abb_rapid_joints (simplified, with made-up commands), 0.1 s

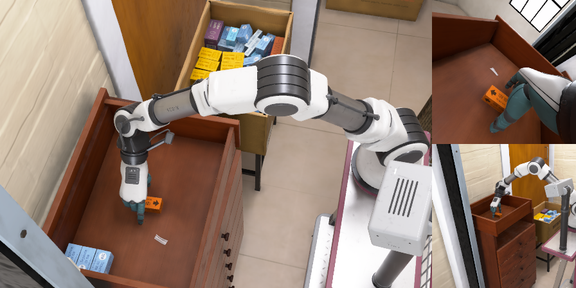R joints -27 40 -19 87 -123 -64 63, 855 167 945, 3 0 -100, -14 99 -1, 61, tips 15 -5 125, 15 99 126, 6 43 74, -10 40 66. Camera 468 647 2175, 18 -48 -86, -97 -25 -6
MoveAbsJ [-26.9,40.4,-19.0,86.9,-123.4,-63.8,62.7], v10, fine, tool0;
g_MoveTo 61.3;
Set_thumb [14.8,-5.4,124.5];
Set_index [14.9,98.5,125.7];
Set_middle [6.4,43.3,73.9];
Set_ring [-10.1,40.2,65.6];

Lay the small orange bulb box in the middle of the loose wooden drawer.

MoveAbsJ [-27.3,39.2,-19.4,86.5,-124.2,-64.8,63.7], v50, fine, tool0;
g_MoveTo 61.2;
Set_thumb [14.9,-5.3,124.6];
Set_index [15.0,98.5,125.7];
Set_middle [6.4,43.3,73.6];
Set_ring [-10.1,40.2,65.7];
